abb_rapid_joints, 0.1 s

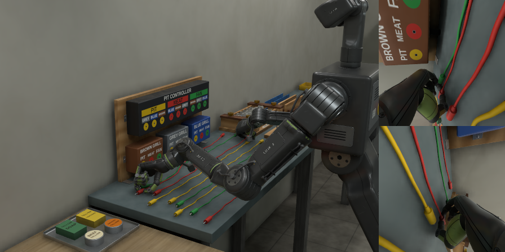R joints 28 40 -33 88 -5 -72 15, 553 -442 3, 0 -71 -71, 100 0 0, 2, tips 18 34 106, 19 59 108, 6 43 68, -10 40 60, -21 40 54. L joints 35 22 -35 78 -16 -73 11, 610 326 2, 7 71 -71, -100 8 -1, 2, tips 18 -34 105, 19 -59 108, 7 -44 67, -10 -40 59, -21 -40 54. Torso joints 468. Base. Camera -276 1438 653, 50 -82 -28, -85 -52 0
T_ROB_R: MoveAbsJ [27.6,40.0,-32.9,87.5,-5.5,-72.0,14.7], vmax, fine, tool0;
T_ROB_R: g_MoveTo 1.9;
T_ROB_R: Set_thumb [17.7,34.3,105.7];
T_ROB_R: Set_index [19.1,58.9,107.8];
T_ROB_R: Set_middle [6.1,43.4,67.6];
T_ROB_R: Set_ring [-9.9,40.0,59.9];
T_ROB_R: Set_little [-21.3,39.9,54.2];
T_ROB_L: MoveAbsJ [34.8,22.1,-34.9,77.9,-15.9,-73.2,10.8], vmax, fine, tool0;
T_ROB_L: g_MoveTo 2.4;
T_ROB_L: Set_thumb [17.8,-34.0,105.5];
T_ROB_L: Set_index [18.6,-59.2,107.6];
T_ROB_L: Set_middle [6.6,-43.8,67.2];
T_ROB_L: Set_ring [-9.8,-39.9,59.3];
T_ROB_L: Set_little [-21.4,-40.3,53.7];
Set_torso [468.0];
Set_base [0.0,0.0,0.0];

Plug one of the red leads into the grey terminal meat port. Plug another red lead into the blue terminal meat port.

T_ROB_R: MoveAbsJ [27.7,41.5,-32.4,90.5,-3.5,-73.0,12.8], vmax, fine, tool0;
T_ROB_R: g_MoveTo 0.0;
T_ROB_R: Set_thumb [18.2,41.3,102.6];
T_ROB_R: Set_index [19.7,51.4,104.1];
T_ROB_R: Set_middle [6.1,43.4,64.7];
T_ROB_R: Set_ring [-9.9,40.6,58.1];
T_ROB_R: Set_little [-21.3,40.9,52.3];
T_ROB_L: MoveAbsJ [35.6,23.7,-35.6,81.0,-13.5,-75.0,9.3], vmax, fine, tool0;
T_ROB_L: g_MoveTo 0.0;
T_ROB_L: Set_thumb [17.8,-35.6,104.7];
T_ROB_L: Set_index [19.2,-55.6,105.9];
T_ROB_L: Set_middle [6.6,-43.8,64.2];
T_ROB_L: Set_ring [-9.8,-40.5,57.6];
T_ROB_L: Set_little [-21.4,-41.3,51.7];
Set_base [-0.1,0.1,0.0];
